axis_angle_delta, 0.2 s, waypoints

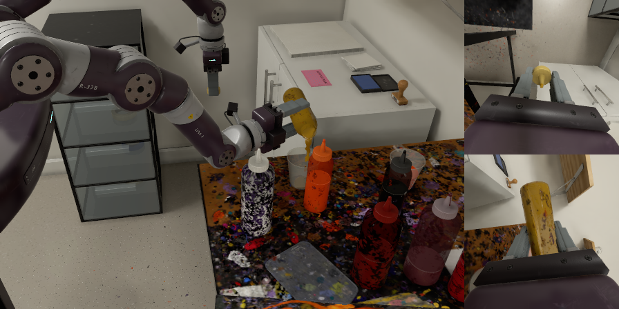R 679 112 143, 91 41 4, -1 -7 100, 50. L 512 409 70, 1 0 -100, 11 99 0, 37. Camera 390 -728 683, 12 79 -60, 99 -15 0

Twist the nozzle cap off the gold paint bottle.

right position: 0.0 -0.1 0.1; gripper: 4.0
left position: 0.0 0.0 0.0; gripper: 2.6
